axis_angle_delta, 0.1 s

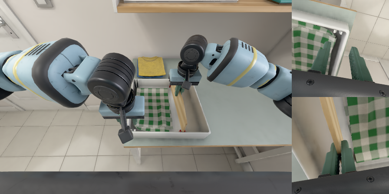R 525 -149 888, -1 0 -100, 1 100 0, 6. L 365 60 929, 7 0 -100, 0 100 0, 34. Base. Head 0 52. Camera 198 0 1278, 61 0 -79, 0 -100 0

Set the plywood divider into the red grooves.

right position: -0.1 0.0 -1.9; rotation: -0.15 -0.80 0.58 0.2; gripper: 0.0
left position: 0.0 0.0 0.0
base: 0.0 0.0 0.0
